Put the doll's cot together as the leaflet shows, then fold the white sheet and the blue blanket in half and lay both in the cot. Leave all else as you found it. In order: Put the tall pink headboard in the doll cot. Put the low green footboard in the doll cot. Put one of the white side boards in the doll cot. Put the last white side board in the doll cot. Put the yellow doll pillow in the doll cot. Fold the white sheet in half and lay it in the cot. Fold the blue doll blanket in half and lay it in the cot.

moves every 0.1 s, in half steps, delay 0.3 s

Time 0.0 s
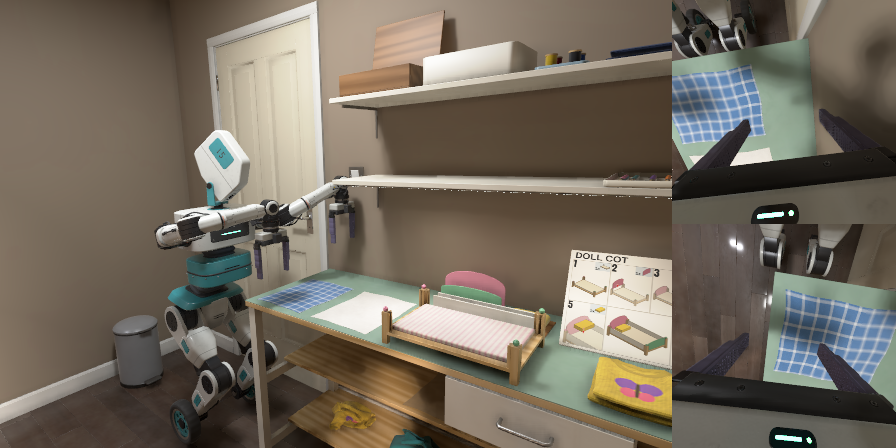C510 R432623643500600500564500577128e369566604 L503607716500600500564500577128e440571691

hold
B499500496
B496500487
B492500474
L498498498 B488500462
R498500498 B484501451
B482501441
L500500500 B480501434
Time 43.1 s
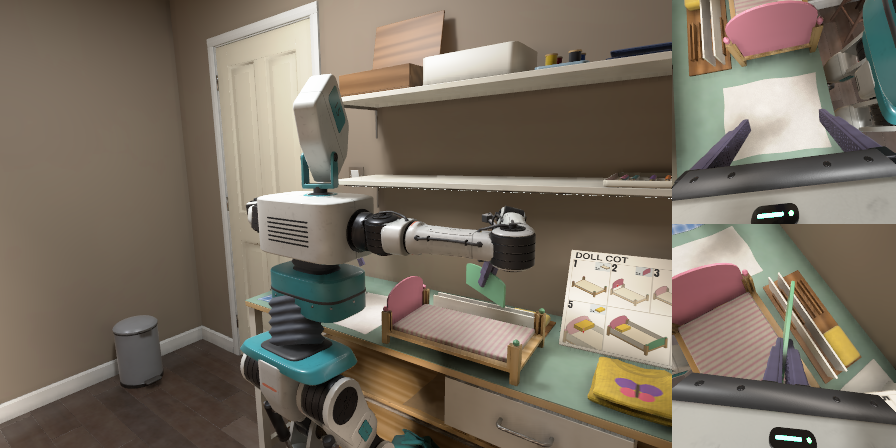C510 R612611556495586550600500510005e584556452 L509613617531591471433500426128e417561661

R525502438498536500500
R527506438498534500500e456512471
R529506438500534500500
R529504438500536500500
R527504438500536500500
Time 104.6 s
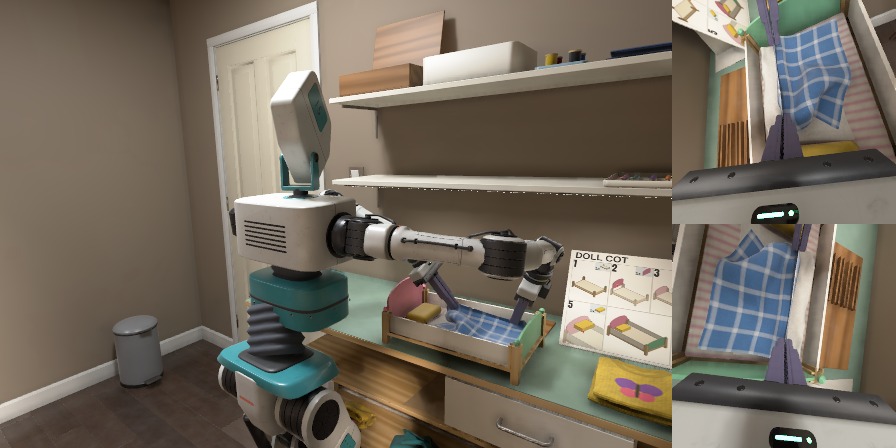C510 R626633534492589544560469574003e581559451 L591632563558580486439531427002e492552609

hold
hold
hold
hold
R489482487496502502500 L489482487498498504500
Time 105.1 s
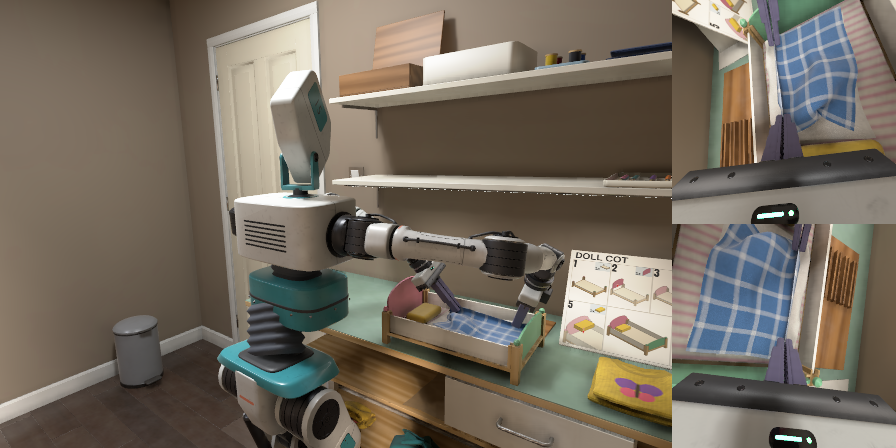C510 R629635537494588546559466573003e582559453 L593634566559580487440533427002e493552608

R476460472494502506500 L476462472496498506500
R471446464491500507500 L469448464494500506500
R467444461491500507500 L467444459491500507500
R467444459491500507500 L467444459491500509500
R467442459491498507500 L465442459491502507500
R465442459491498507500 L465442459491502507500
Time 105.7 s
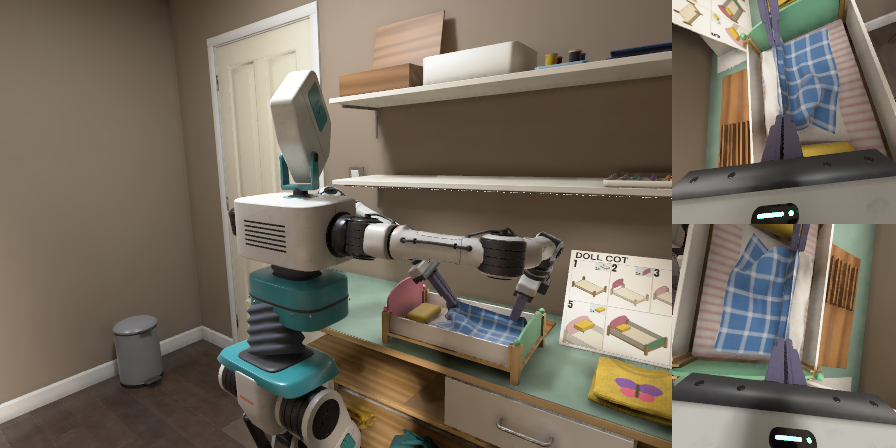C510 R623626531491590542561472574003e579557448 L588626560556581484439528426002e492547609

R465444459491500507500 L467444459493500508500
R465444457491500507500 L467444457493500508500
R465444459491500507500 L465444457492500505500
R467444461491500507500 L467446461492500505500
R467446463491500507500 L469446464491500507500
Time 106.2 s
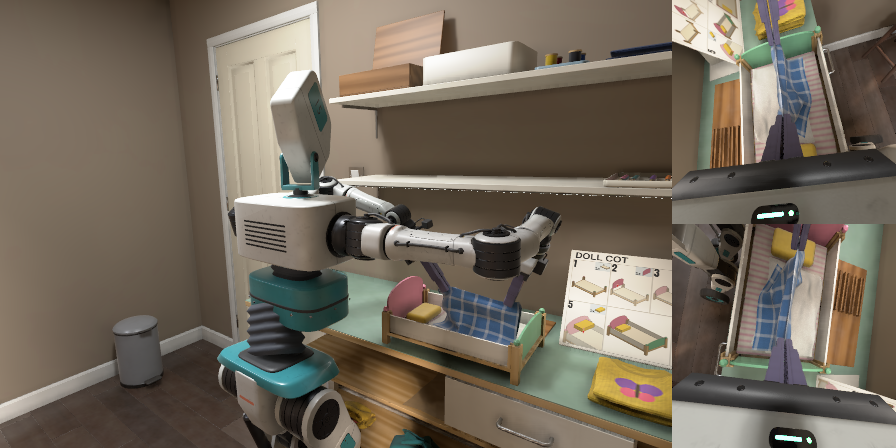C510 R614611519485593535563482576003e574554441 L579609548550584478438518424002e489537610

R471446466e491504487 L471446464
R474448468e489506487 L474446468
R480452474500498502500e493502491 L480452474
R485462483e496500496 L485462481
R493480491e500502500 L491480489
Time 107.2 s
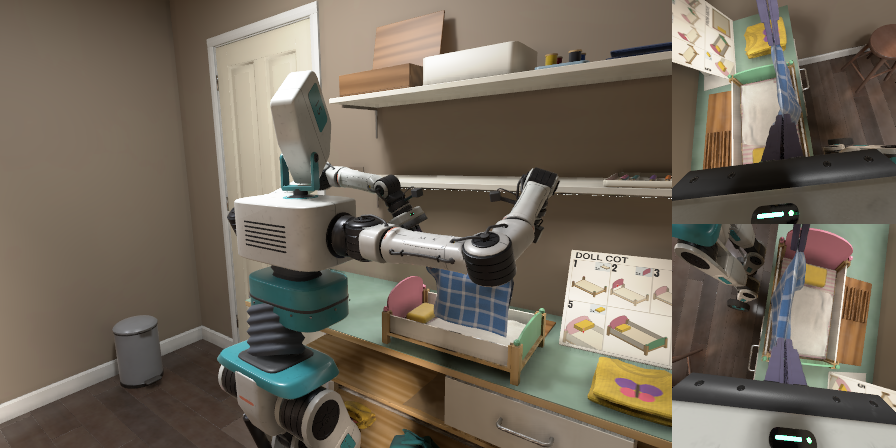C510 R602588505480594529563490577003e568555435 L567587534547584473437510423002e485524608

hold
hold
hold
hold
hold
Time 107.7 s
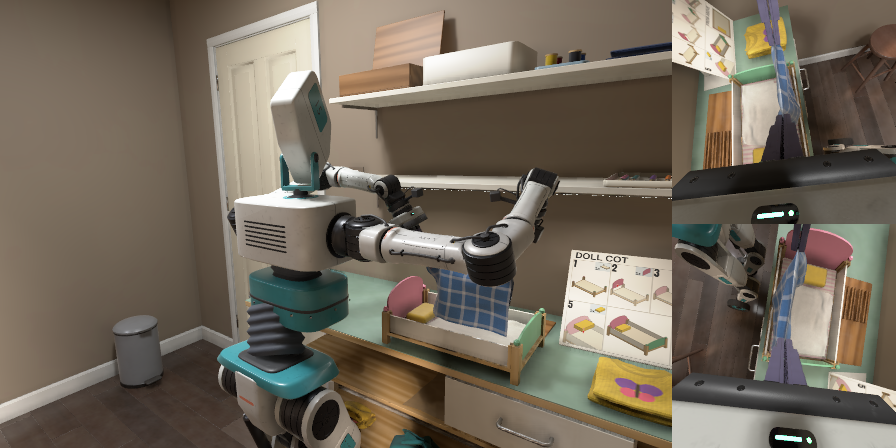C510 R602588505480594529563490577003e568554435 L567587534547584473437510423002e485524608

hold
hold
hold
hold
hold
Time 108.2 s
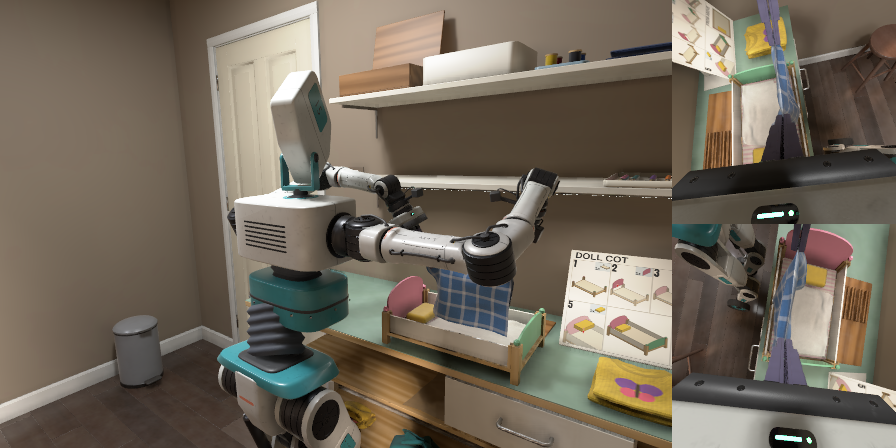C510 R602588505480594529563490577003e568554435 L567587534547584473437510423002e485524608

hold
hold
hold
hold
R500500502
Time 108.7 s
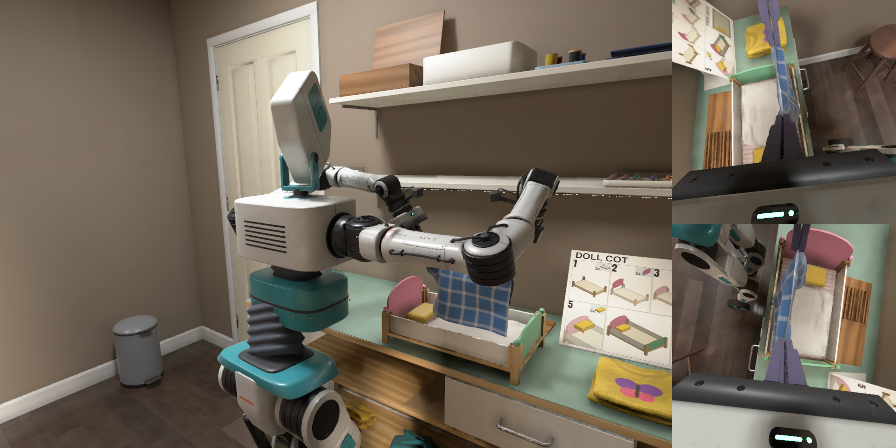C510 R602588505480594529563490577003e568554435 L567587534547584473437510423002e485524608

R502500504 L500498504 B500500499
R502500506 B500500496
R502500506 L502500504 B500500493
R503500508500498500500 L502500506500498500500 B499500491
R505500512 L501500512500496500500 B498500489
R503500518500496500500 L501500516500496500500 B498500487
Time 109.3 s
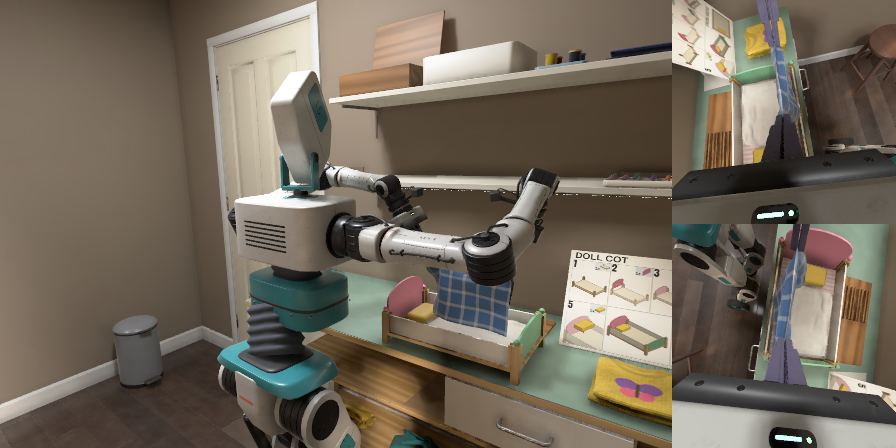C510 R602588505480594529564490576003e568554435 L567587534546584473436510424002e486524608

R504500522500496500500 L501500518500496500500 B498500485
R506500527500496500500 L500500520500496500500 B498500483
R506500531500494500500 L500500524500494500500 B498500481
R507500535500494498500 L500500526500494500500 B498500480
R509500537500494498500 L500500528500494500500 B498500479
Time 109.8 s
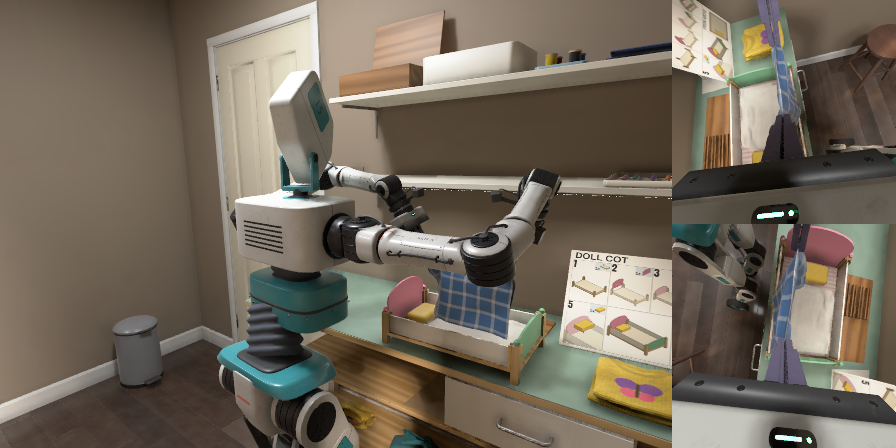C510 R602588502480594529565490575003e567554432 L568587532546584472435510425002e489524608

R509500539500492500500 L500500530500492502500 B498500478
R509500541500492500500 L501500534500492502500 B497500477
R509500545500492500500 L501500534500492500500 B497500477
R509498545500492500500 L499500534500492500500e485490519 B497500478
R509500545500492500500 L499500536500492500500 B497500478
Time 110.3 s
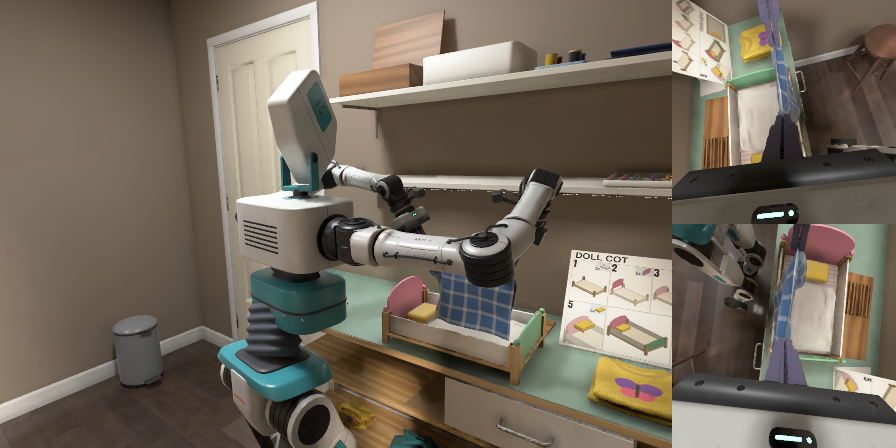C510 R602589500481594530566490574003e565553430 L568587530545584471434510426002e492523609

R509500545500492500500 L499500536500492500500 B498500479
R509500545500492498500 L500500532500492500500 B498500480
R511500543500492498500 L501500534500492500500 B498500481
R509500539500492500500e520490530 L500500532500492500500 B498500482
R507500537500494500500 L500498528500492500500 B498500484
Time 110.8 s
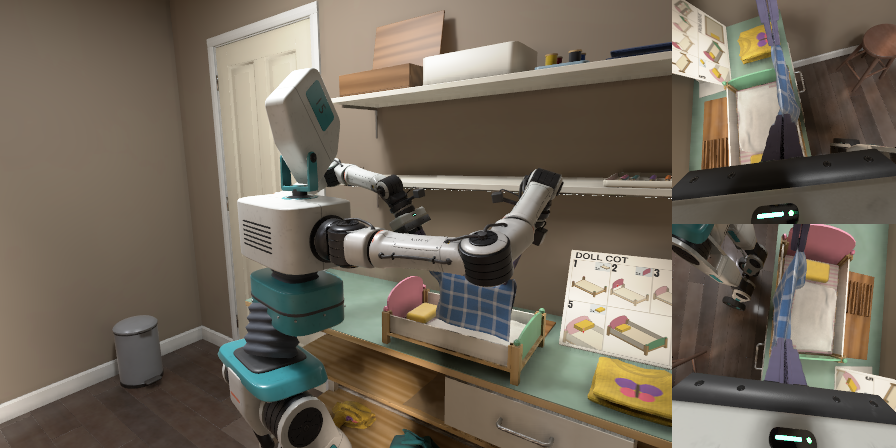C510 R601588499481594530567490574003e565553430 L568587530545584471433510426002e494522610

R505500537500494500500 L500500526500494502500 B498500486
R506500533500494500500 L500500526500494500500 B498500488
R506500529500494498500 L498500522500494500500 B499500491
R504500524500496498500 L499500518500496500500 B500500493
R502500520500496500500 L499500516500496500500 B500500496
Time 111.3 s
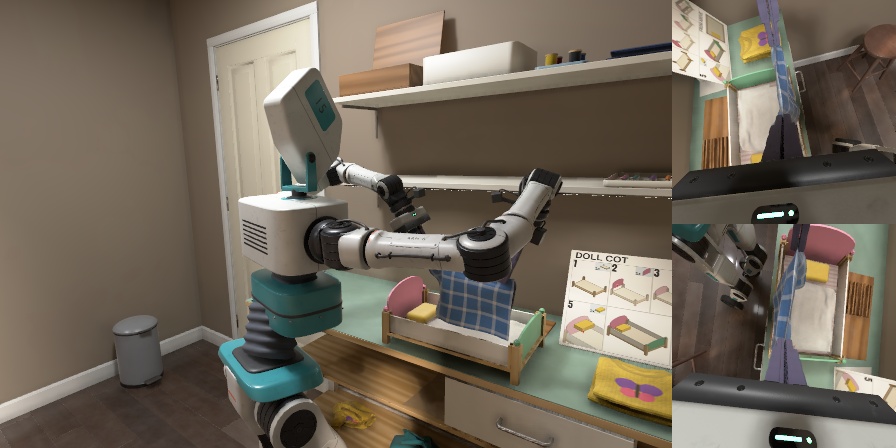C510 R601588500481594529566490574003e564551430 L568587530545584471434510426002e496521612

R503500514 L499500512
R501500510500498500500 L499500508500498500500
R502500506 L500500506
R502500504
hold
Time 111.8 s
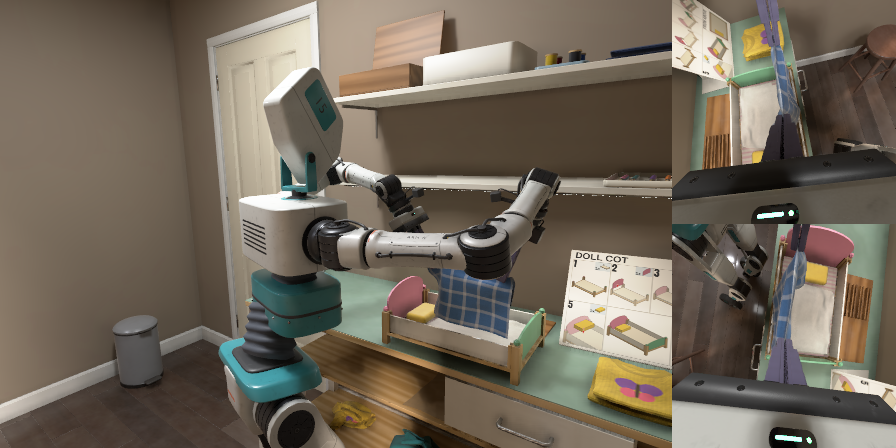C510 R602588503481594529564490576003e566550433 L567587533546584472436510424002e496521614

hold
L500500500
hold
hold
R500500504500498500500 L500502502502498502500
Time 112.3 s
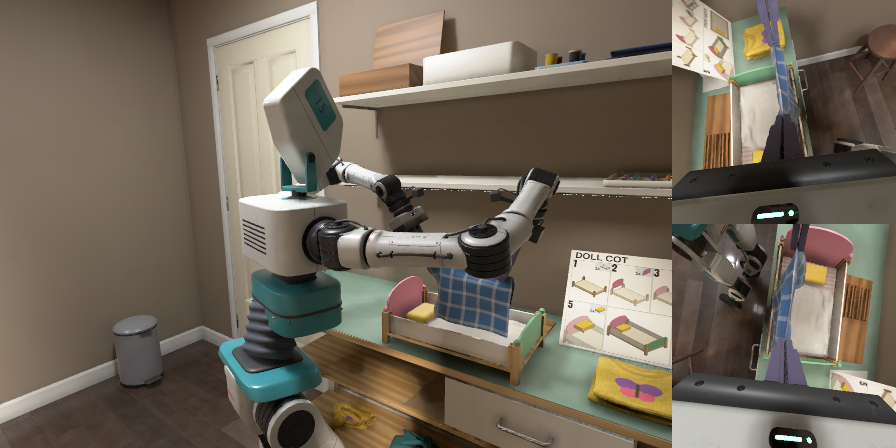C510 R602588504481594529564490576003e566550434 L567587533546584472436510424002e496521614

R501502508502496500500 L498506506504498504500
R500504506502498502500 L498508506507498509500
R498504500 L498506500511498513500
R498504496 L496506496515496517500
R498504496502500502500 L496508498517496519500
R498506496 L496508498519498519500
R498506496502500502500 L496508496517498519500
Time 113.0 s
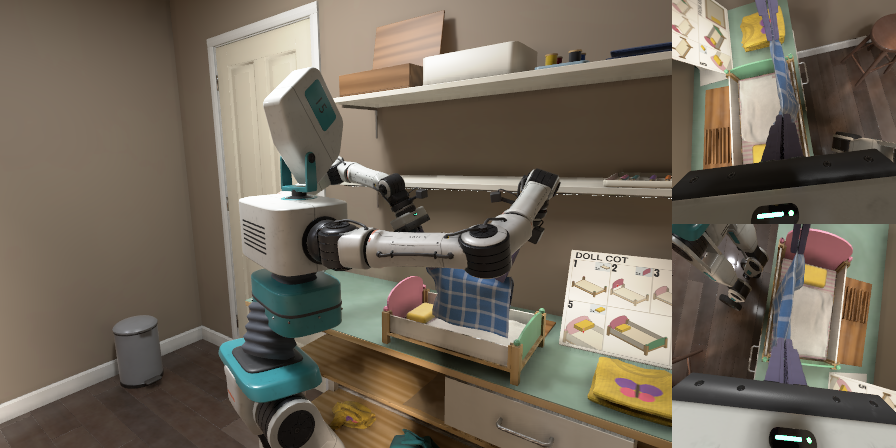C510 R602589505479593530563490577003e566551434 L567589534541588478436510424002e498520611

R496504496 L496508496515496519500
R498504496 L496506498513498517500
R498504498502498500500 L498504498511498511500
R498502498 L498504500508498507500
hold
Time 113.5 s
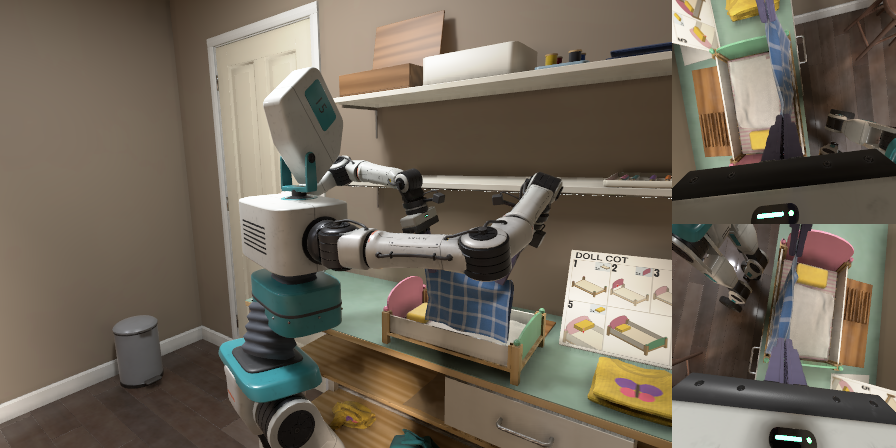C510 R601590504478593531564490576003e565552433 L566591533522597495437510423002e505521594

L500500500
hold
hold
hold
hold
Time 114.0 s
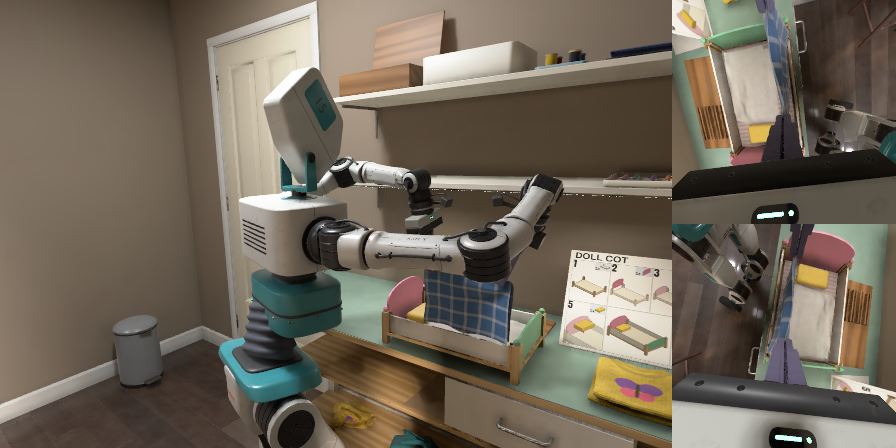C510 R601591503478592531563489577003e565552432 L566592533518598499437511423002e505521591

L500500500500500502500
hold
hold
hold
hold
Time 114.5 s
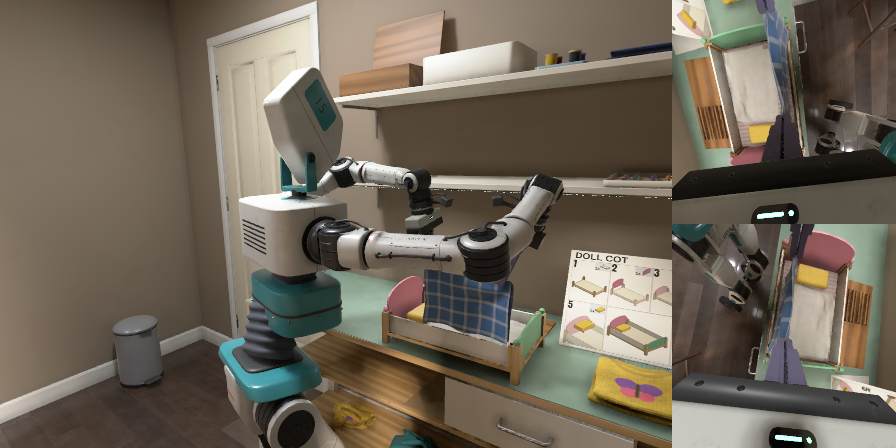C510 R601591503478592531563489577003e565552432 L566592533517599499437510423002e506521590

hold
hold
hold
hold
hold
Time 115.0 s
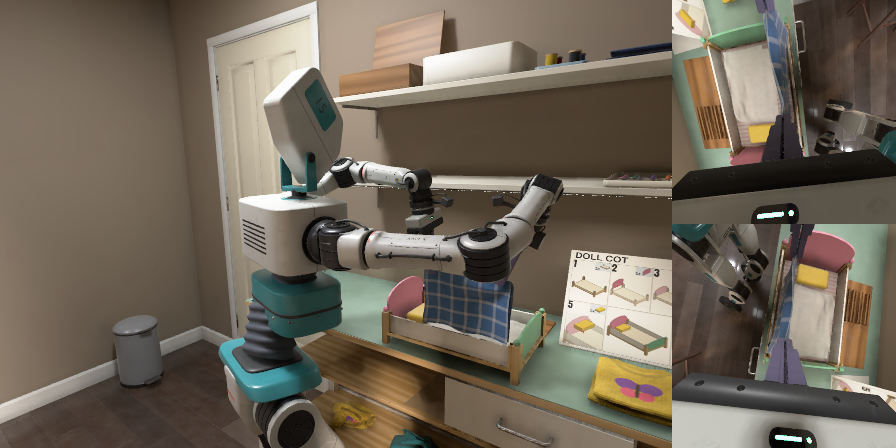C510 R601591503478592531563489577003e565552432 L566592533517599499437510423002e506521590

hold
R505524510 L507522511
R512546521 L512546521
R522554530502502498500 L522556530500502494500
R527554536504502496500 L527552538501502490500
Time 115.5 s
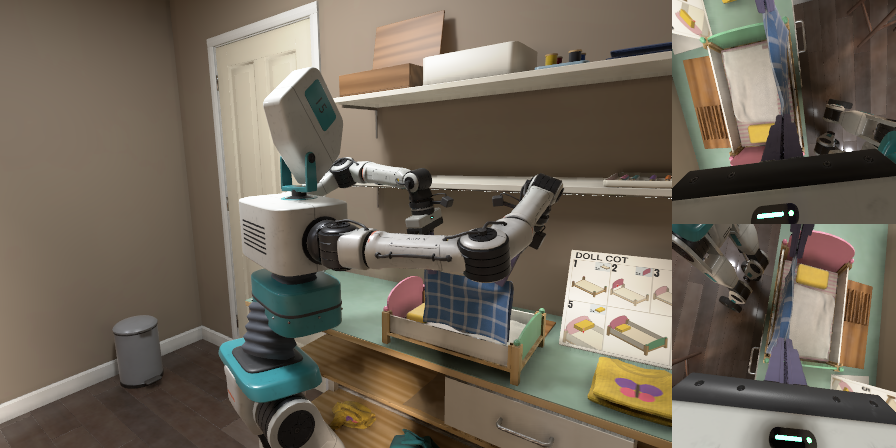C510 R601591503478592531563489577003e565552432 L566592533517599499437510423002e506521590

R531554538504500494500 L529550538501500488500
R533552541505500492500 L533550541501500488500
R535550541505502492500 L535550541501502488500
R533550541505502492500 L533550541501502488500
R533548539505500490500 L531548538501502488500
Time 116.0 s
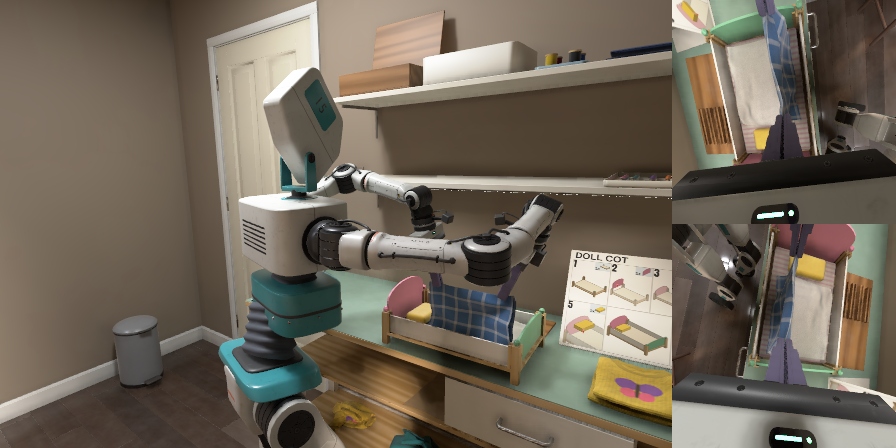C510 R607605512480592534563486576003e568556437 L572605541523597500437515424002e507527596

R531546536507500492500 L531544538501502488500
R531544536507500492500 L531542536499502486500
R531542536507502492500 L529542534499502486500
R527540534506502494500 L527540534499502488500
R526538532506500494500 L528536532501504486500e497516516
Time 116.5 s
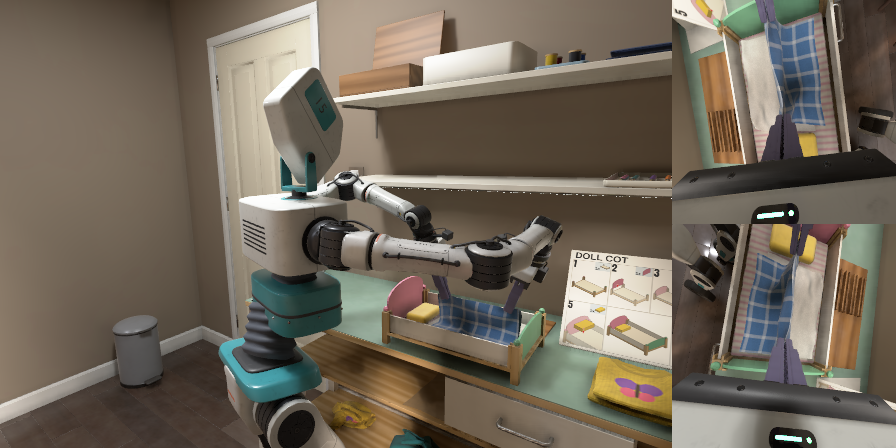C510 R616619523486591538562478575003e571561445 L581619552534594500438522425002e507534603

R528536532507500492500 L528534532501504486500e497514514
R526536532505500492500 L526532532499502486500
R524532528504500494500 L524530530499502488500
R520526524504502496500 L520526524499504490500
R511514513504502496500 L513514513501502492500
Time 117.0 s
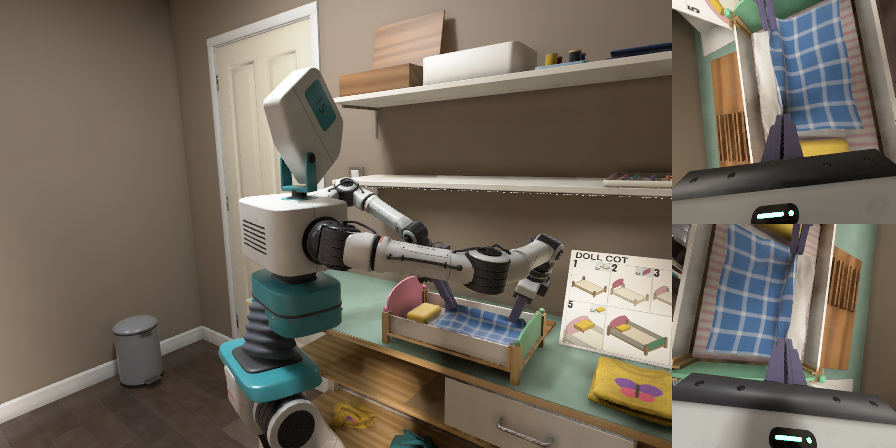C510 R624630532491590544561470574003e573567454 L589630561545589498439530427002e507540608

R504504504502500498500
hold
hold
hold
R500500500500500500522 L500500500500500500523
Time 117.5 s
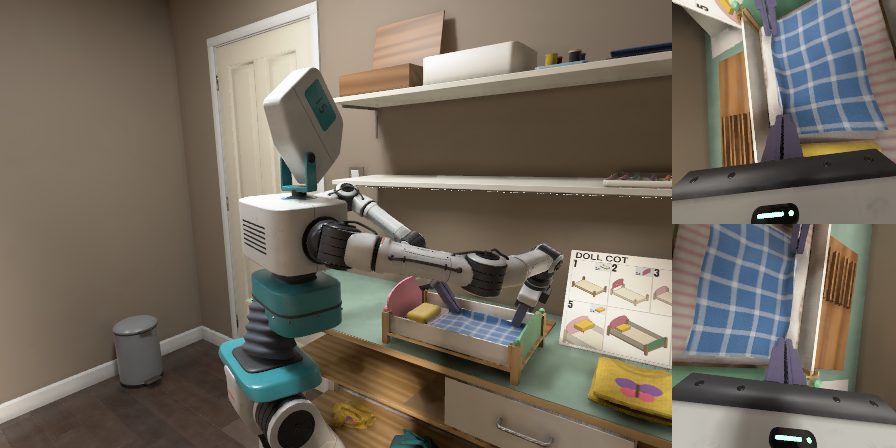C510 R628635537494588547560466572003e574570459 L593635566552585497440534428002e506544611

R498496500 L500496500
R496476498 L500476498
R494452494500500500526 L494450494500500500526
R487432485498500500500e498462472 L483434485498500502500
R476426472498500502504e495460460 L474426476498500502504
R469422464498500504500 L464422469498500502500
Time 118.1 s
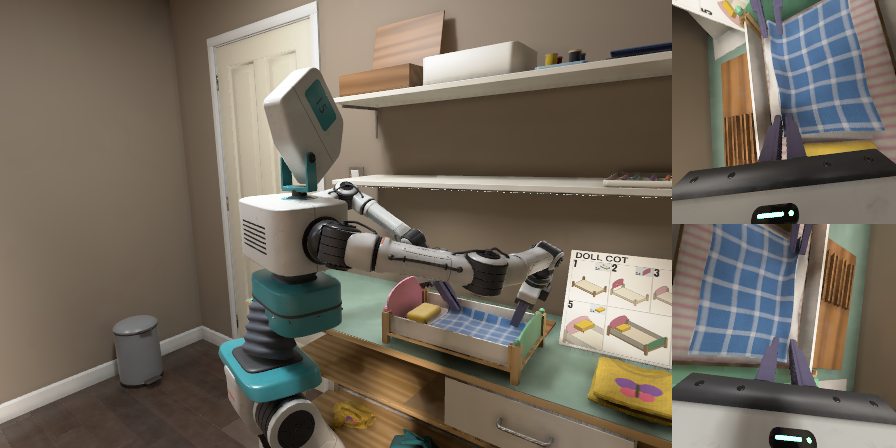C510 R628630537494588547560466572029e574568457 L593630566552585497440534428028e505540612

R467422459498500504508 L459422465498500504509
R463426455496500504500 L453426462496500504500e478446498
R462432447494498506517 L447432460496500506516
R462436439493498508500 L437436461493500508500
R465440435491500509515 L431440463489500509515
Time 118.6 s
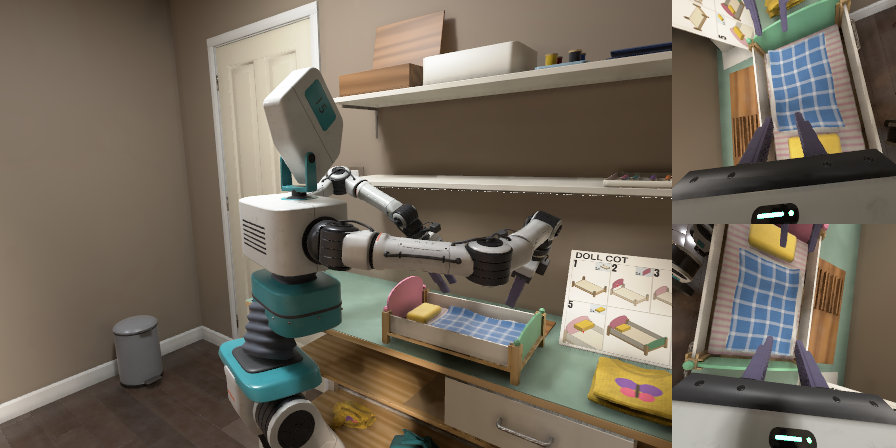C510 R619609527493589544561469573041e571558444 L582609557551586495439531427041e499526613

R465444433489500509500 L429444463489500509500
R465448435489500509507 L433450463491500507507
R470460446491498507500 L444460468493500508500
R479472462 L460472477494500506500
R489486483498500504500 L481486489
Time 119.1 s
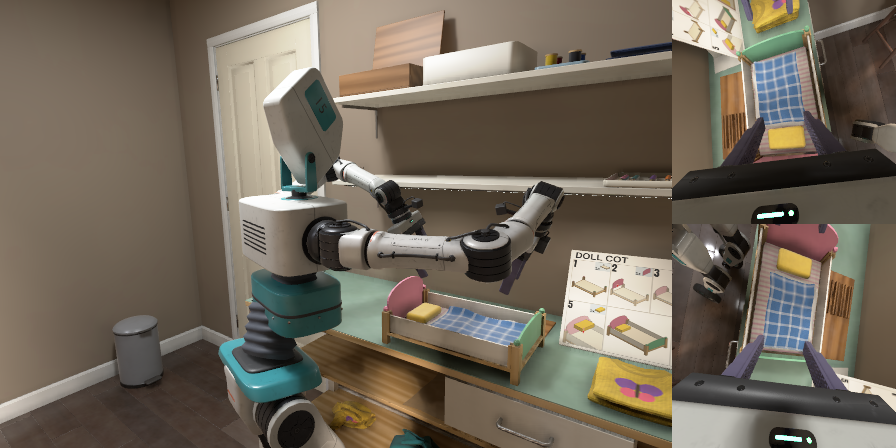C510 R609592509486592537563479575080e566552435 L564592547545589488438521425080e492516615

R498496494 L494496498
R502500500 L500500500500500502500
hold
hold
hold
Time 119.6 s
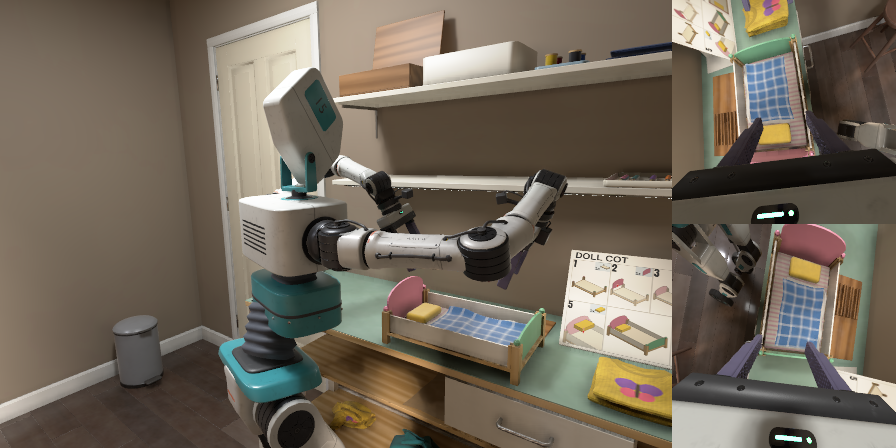C510 R607588503484592535563483576080e565551432 L558588544543589485437517424080e490514616

hold
hold
hold
hold
hold
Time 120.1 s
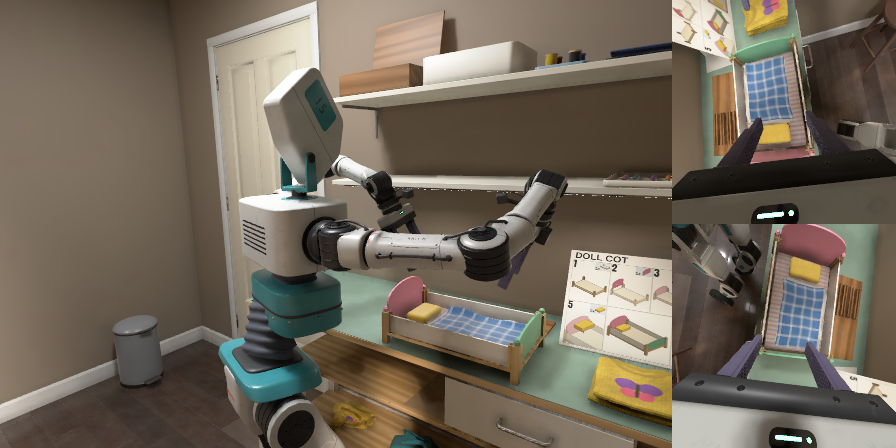C510 R607588504484592534563483576080e565551433 L558588543542589485437517424080e490514616

hold
hold
hold
hold
hold
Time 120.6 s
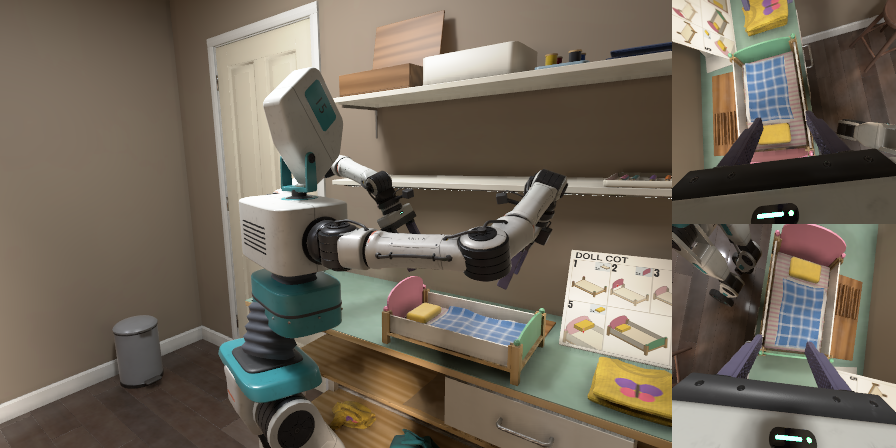C510 R607588504484592534563483576080e565551433 L558588543542589485437517424080e490514616

done
